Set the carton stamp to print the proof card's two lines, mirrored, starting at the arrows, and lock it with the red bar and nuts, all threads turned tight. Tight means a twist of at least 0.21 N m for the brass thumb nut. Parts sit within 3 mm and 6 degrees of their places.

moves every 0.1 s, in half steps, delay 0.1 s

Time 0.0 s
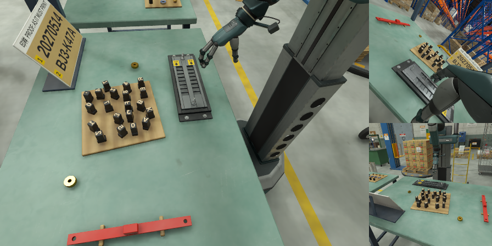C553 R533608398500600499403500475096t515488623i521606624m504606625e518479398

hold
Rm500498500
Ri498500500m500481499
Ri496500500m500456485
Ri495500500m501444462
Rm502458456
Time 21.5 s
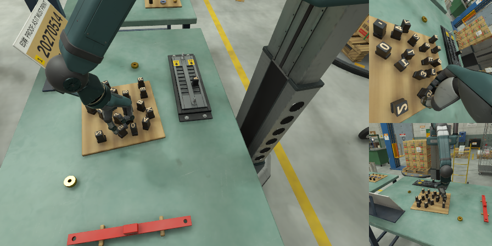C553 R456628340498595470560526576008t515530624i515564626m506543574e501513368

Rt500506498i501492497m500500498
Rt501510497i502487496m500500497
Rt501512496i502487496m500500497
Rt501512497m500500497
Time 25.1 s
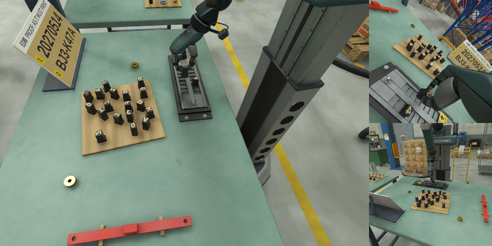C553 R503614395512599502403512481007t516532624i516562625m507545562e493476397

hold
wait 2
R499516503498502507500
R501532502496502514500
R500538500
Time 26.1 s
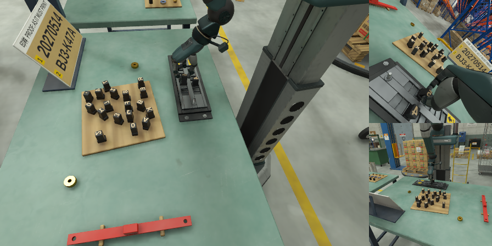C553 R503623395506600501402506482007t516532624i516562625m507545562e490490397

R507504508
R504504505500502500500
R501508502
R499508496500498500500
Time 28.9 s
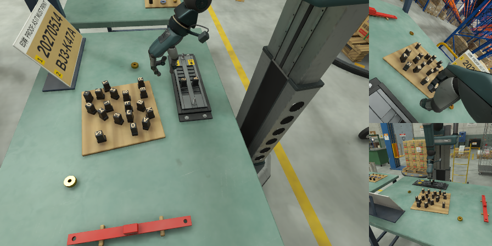C553 R484611385508600504404508472016t515525625i515569625m506543574e496470393

R391498445505488496500
R392498447503490497500
R395498448503490497500
R402500450503490497500
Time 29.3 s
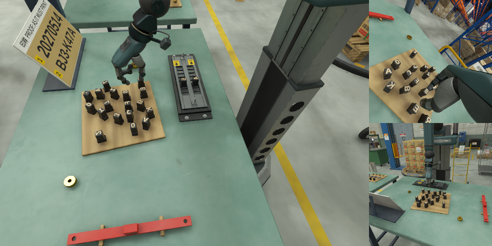C553 R460611374510599508407513464016t515525625i515569625m506543574e497469389

R419502459504492499500
R437502468502494499500
R457502478
R472502486500498500500
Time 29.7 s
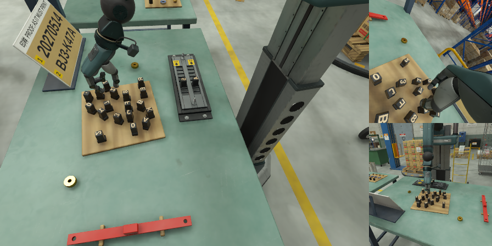C553 R444612366512599511410515460016t515525625i515569625m506543574e496474387

R482508491
R488514496
R493518498
R498520501
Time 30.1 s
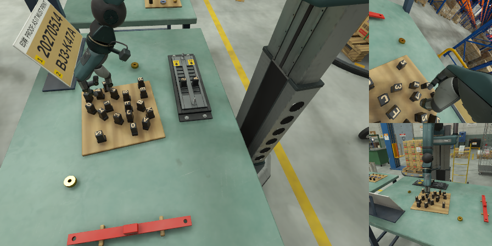C553 R440614364512599512410516459016t515525625i515569625m506543574e495478386

R500520500
R500522500
R500520500
R500516500
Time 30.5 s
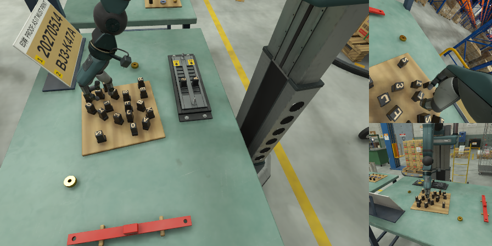C553 R440618364512599511410516459016t515525625i515569625m506543574e494482386

R500510500
hold
hold
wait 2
R503518501
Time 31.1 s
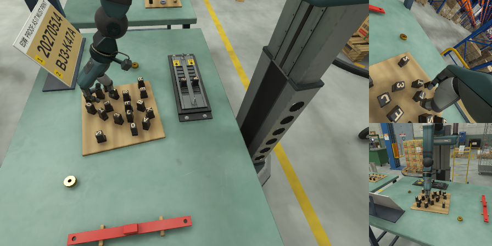C553 R440620364512599511410515459016t515525625i515569625m506543574e494484385

R504534501
R503536501
R500526500t500507500i500495500
R501514502
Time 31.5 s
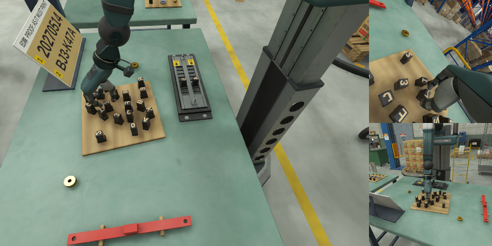C553 R440626364512599511410516459016t515525625i515569625m506543574e493489385

R500504500500498500500t500507500i500494500
R500502500t500506500i500494500
R500502500500500500500t500503499i500497499
Rt501508498i501493498m500500499
Rt502513496i502489496m500500497
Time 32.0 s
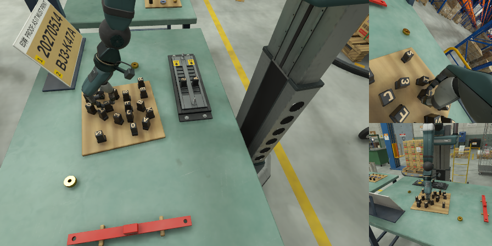C553 R440628364512599512410516459007t515531625i515563626m506543574e493491385

R500500500t501514495i502487496
Rt501515495i502486496m500500497
Rt501514496m500500497
Rm500500497
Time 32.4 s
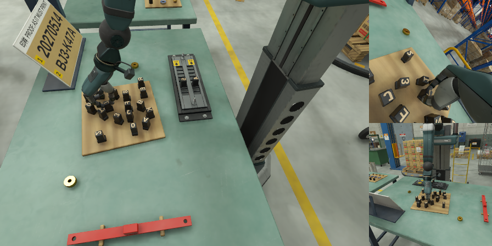C553 R440628364512599512410516459005t515533624i515563625m506543571e493491385

R500496500m500500497
R500478500
R503454501m500500497
R509426501504492499500
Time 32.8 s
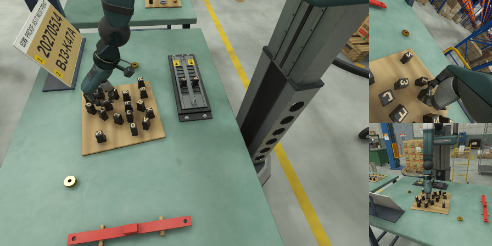C553 R440624364512599512410516459005t515533624i515563626m506544568e493489385

R518414505511480496500
R541438510523460493500m500500497
R561472514530442488500
R568494515534432487500
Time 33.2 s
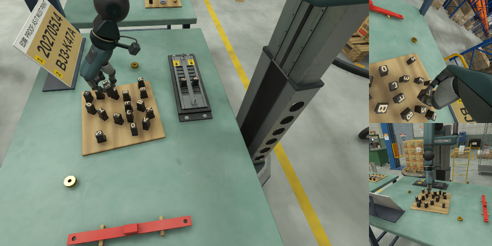C553 R445611366511597522418522447005t515533624i515563626m506544565e497474385

R571500517531426486500m500501499
R573502518529426484500
R574502520526424483500
R573502522523424482500
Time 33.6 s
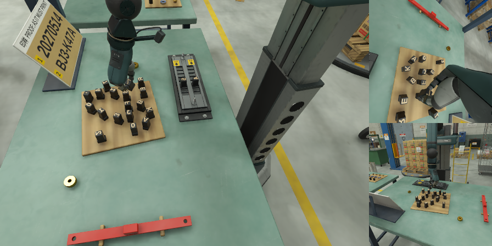C553 R462610371499587550465546419006t515533624i515563626m506544563e500469383

R573502522522424482500
R575502522517424482500
R575500524515424480500
R573500524512424479500
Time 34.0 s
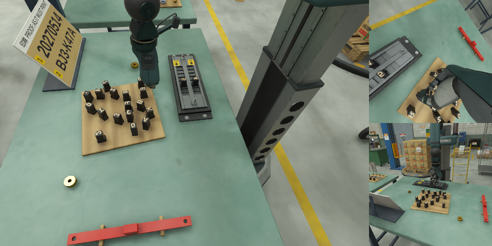C553 R478610376478580555520559422006t515533624i515563626m506545563e502466380

R572500527510424478500
R572500527507426477500
R572498527506426473500
R570498528503426472500
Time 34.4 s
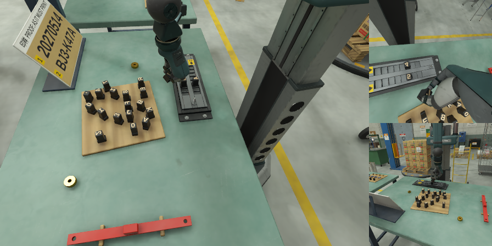C553 R493610381463582543567556451006t515533624i515563626m506545563e504464377

R568498528499428473500
R564498527498434473500
R559498525496440474500
R549500520494450477500
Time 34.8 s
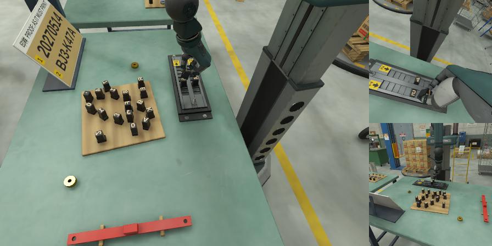C553 R507610387463590522592540493006t515533624i515563626m506545563e505464376

R537502515496462480500
R525504511498476486500
R515504508498486492500
R509508503498492494500
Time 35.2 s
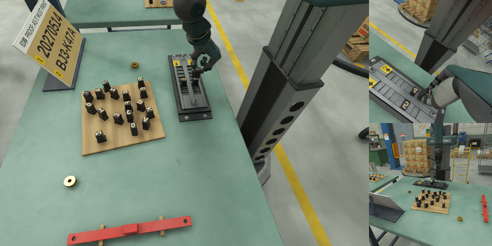C553 R515610389470595510595528516006t515533624i515563626m506545563e505465376

R507514502499494496500
R503518501
R500516500
R500510500
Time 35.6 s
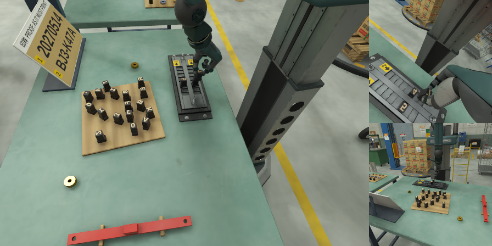C553 R516613390472596509595526519006t515533624i515563626m506545563e504468376

hold
hold
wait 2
R497516497503500495500
R494534496506502492500
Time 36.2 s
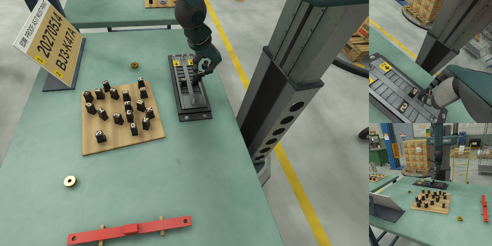C553 R516614390472596509595526519006t515533624i515563626m506545563e503469375

R495540497506504494500
R497538503
R499528504
R501516502
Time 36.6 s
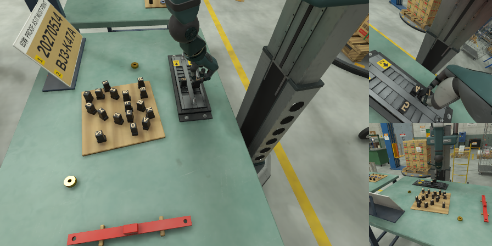C553 R515622389476596513596521518006t515533624i515563626m506545563e501478374

R503506497500498500500
R507504496500496500500
R506506498
R503506501
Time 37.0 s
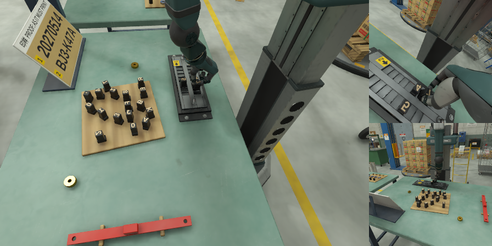C553 R516624389476596512596521519006t515533624i515563626m506545563e500480373

R497506505500502500500
R492506507500504500500
R490506509500506500500
R490504508500506500500
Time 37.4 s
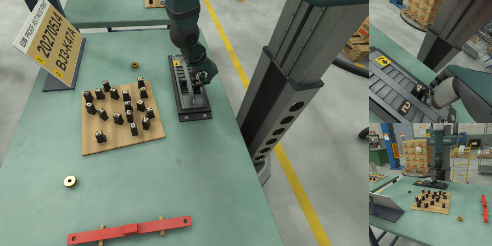C553 R516626389476596512596521518006t515533625i515563626m506545563e500482373

R493502504
hold
hold
hold
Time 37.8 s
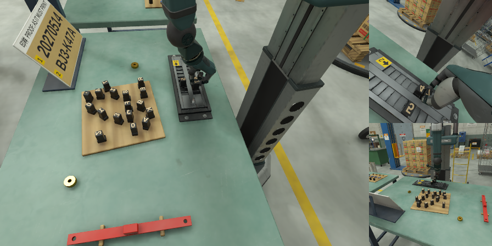C553 R515626391477596513597521516006t515533625i515563626m506545563e498482376

Rt501506498i501493498
Rt500501500i500500501
Rt500498500i500502500
R499500498t500496500i500504500
Rt500492500i500506499m500500502
Ri500506499m500499505
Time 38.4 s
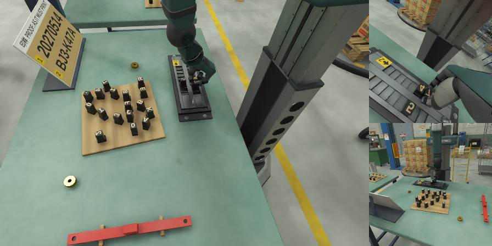C553 R514626391477596513596521516009t515531625i515566626m506545563e498482376

Ri500502500m500500506
Rt500499500i500499500m500500506
R500496500m500500506
R500474500m500500502
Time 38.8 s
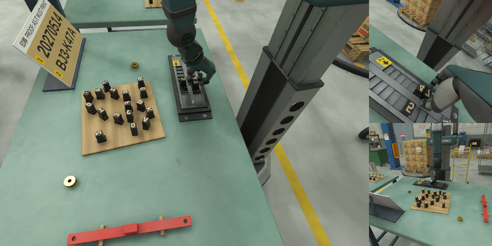C553 R514626391477596513596521516018t515524625i515571626m506544568e498482375

R497450497t501495500i500504500m500500502
R479436482496494506500m500500502
R457436464490488514500
R435458443485482520500
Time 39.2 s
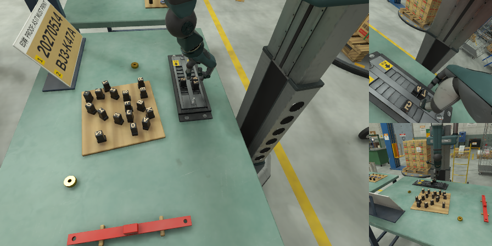C553 R512617389475596511596523517022t515521625i515572626m507544573e501472376

R421484431482480523500
R413498428481478525500
R411502428481478525500
R422502435483482525500
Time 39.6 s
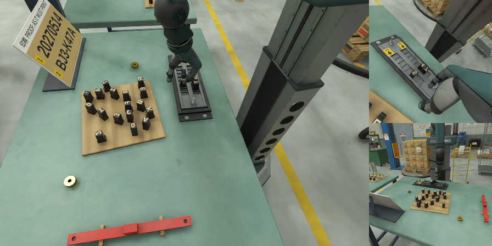C553 R496611374459591494587541527024t515520625i515574626m507544574e506465374

R434502446486486521500
R451504459490488516500
R466504473493492511500
R477506482494496508500
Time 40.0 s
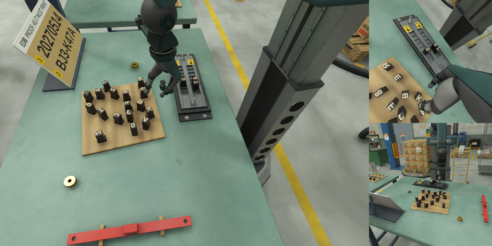C553 R480612362448583480577556531024t515520625i515574626m507544574e506467372

R486510488496496506500
R494516494
R497520499
R500520500
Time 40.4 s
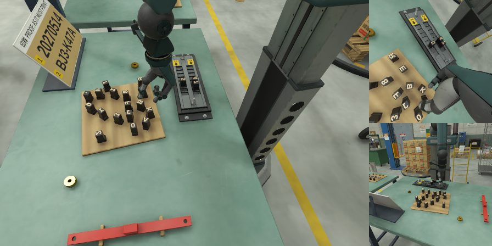C553 R477614359445580476573560532024t515520625i515574626m507544574e506469371

R501518502
R500510500
R500504500
hold
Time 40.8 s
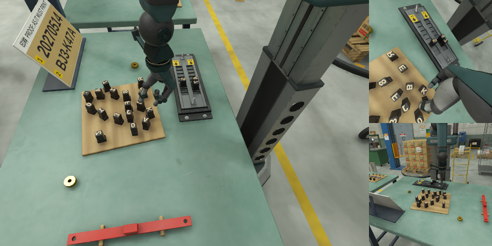C553 R477618359445580476573560532024t515520625i515574626m507544574e504473370

hold
hold
R501514502
R501530502
R498540501
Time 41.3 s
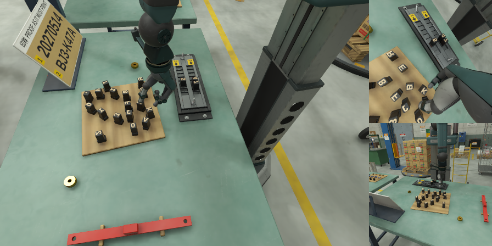C553 R477619359445580476573560532024t515520625i515574626m507544574e504474370

R500542500
R500534500
R501522502t500507500i500494500
R501510502
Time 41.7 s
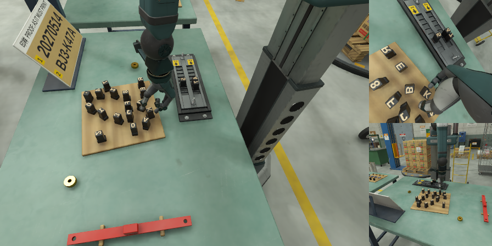C553 R477627359445580476573560532024t515520625i515574626m507544574e502482369

R500504500t500507500i500494500
Rt500506500i500494500
Rt500501500i500493500
R500500500i501493499
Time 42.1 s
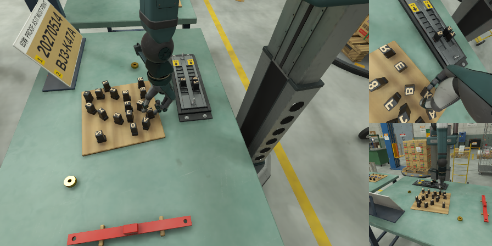C553 R477629359445580476573560532015t515525625i515568626m507544574e502483369

Rt500500499i501491499
Rt500508498i501495498
Rt501514497i501492498m500500498
Rt501519495i501488496m500500497
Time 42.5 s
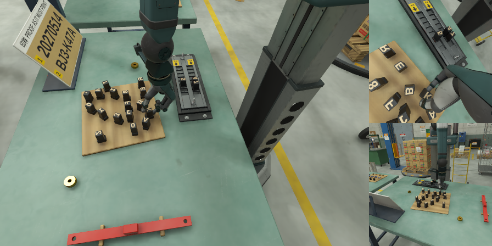C553 R477629359445580476573560532011t515526624i516562625m507544574e502483369

Rt501514497i501489497m500500497
Rt501512497m500500497
Ri502488496m500500497
Rm500500497
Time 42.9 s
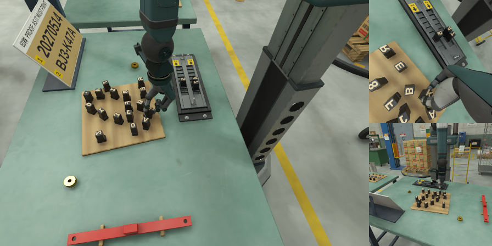C553 R477628359445580476573560532007t515530624i515561625m507544570e502483369

Rm500500497
R500498500
R500476500m500500497
R501450502500502500500
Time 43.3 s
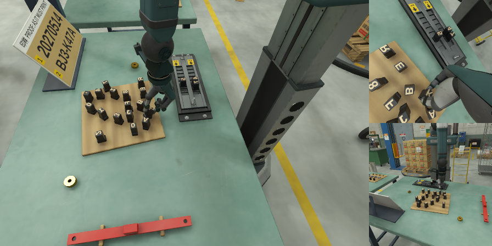C553 R477628359445580476573560532007t515530624i515561625m507544567e502483369

R513424515503504495500m500500497
R527414531507504489500
R546438556511508482500
R564472578515512474500m500501499
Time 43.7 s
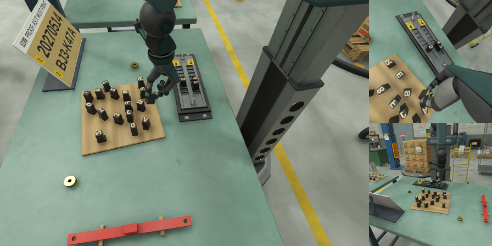C553 R481612364448583480577555532007t515530624i515561625m507544564e505469372

R572492586517514469500
R575498587517516469500
R575498587515520470500
R572500584515520470500
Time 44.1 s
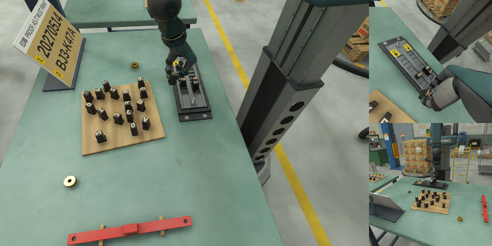C553 R497610383466594495590534527008t515530624i515561625m507545563e504464379

R561502570512520473500
R547502554510516480500
R533502536506512485500
R522504522503508491500
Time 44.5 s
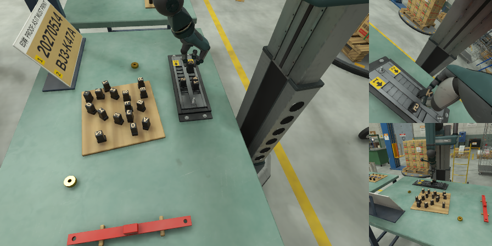C553 R510611398483598506597515516008t515530624i515561625m507545563e499467388

R513510513503506495500
R509514508503504495500
R503516503
R503518501
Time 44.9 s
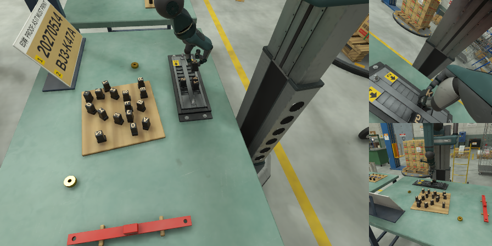C553 R513613401488599508599511513008t515530624i515561625m507545563e497470390

hold
hold
R500500500
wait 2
R498518501501500497500
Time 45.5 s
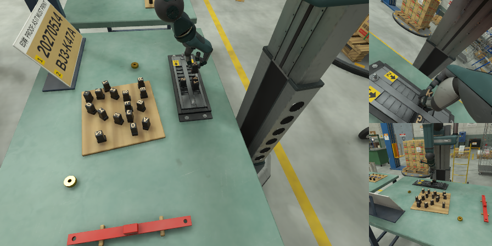C553 R513615401488599508599511513008t515530624i515561625m507545563e496472390

R497538503501502496500
R496542501
R498536501
R502524499500500500500
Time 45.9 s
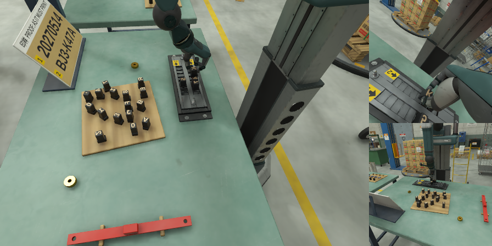C553 R512621401490599509599508512008t515530624i515561625m507545563e493479390

R502514499
R497508497500498500500
R492504496t503512497
R495506497
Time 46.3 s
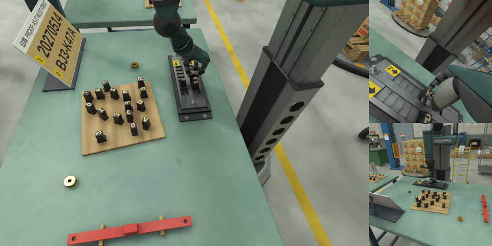C553 R512625401490599509599508513008t515530624i515561625m507545563e493483390

R497508499
R500508500
R503508503
R504508505
